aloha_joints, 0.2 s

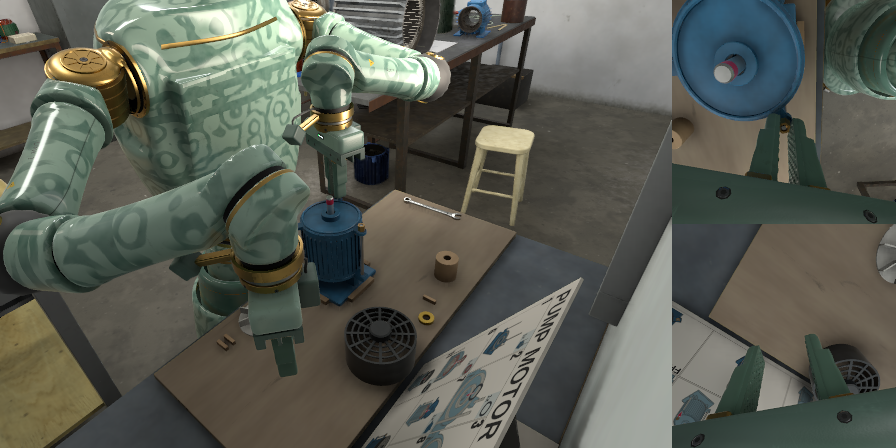R joints 76 45 -54 91 126 -139 41, 539 -302 153, -1 0 -100, -76 65 1, 39. L joints 85 10 -74 112 134 -138 -136, 372 -7 168, 0 0 -100, -96 29 0, 10. Torso joints 283. Base. Camera 802 -494 553, -54 60 -58, 77 64 -5
[1.487, 0.178, -1.283, 1.958, 2.342, -2.413, -2.371, 0.09, 1.319, 0.793, -0.938, 1.581, 2.202, -2.420, 0.712, 0.35, 0.283, 0.000, 0.000, 0.000]

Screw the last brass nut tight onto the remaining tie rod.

[1.491, 0.176, -1.292, 1.957, 2.346, -2.414, -2.366, 0.22, 1.320, 0.793, -0.938, 1.581, 2.203, -2.420, 0.713, 0.35, 0.283, 0.000, 0.000, 0.000]
